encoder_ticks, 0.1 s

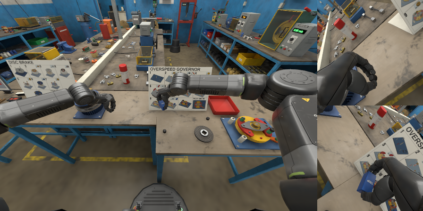R joints 97 27 -104 98 65 -53 55, 522 -20 140, 0 -1 -100, 89 46 0, 50, tips 15 15 124, 24 80 125, 6 80 125, -10 43 56, -22 42 51. L joints 87 62 -97 106 60 -53 47, 514 289 107, 0 -1 -100, -99 13 0, 13, tips 15 -30 124, 23 -58 125, 6 -59 126, -10 -43 56, -22 -42 51. Torso joints 383. Base. Head 0 45. Camera 75 8 577, 70 0 -71, 0 -100 1
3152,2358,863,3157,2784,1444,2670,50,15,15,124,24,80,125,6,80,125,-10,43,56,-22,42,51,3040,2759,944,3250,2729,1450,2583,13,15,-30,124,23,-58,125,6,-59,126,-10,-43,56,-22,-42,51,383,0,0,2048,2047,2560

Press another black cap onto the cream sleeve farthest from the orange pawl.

3152,2363,863,3160,2784,1446,2669,35,18,55,112,22,58,121,6,59,119,-10,44,56,-21,42,51,3042,2756,944,3252,2727,1446,2587,0,17,-45,120,21,-46,122,6,-55,124,-10,-43,56,-21,-41,51,383,-4,-26,2057,2047,2560
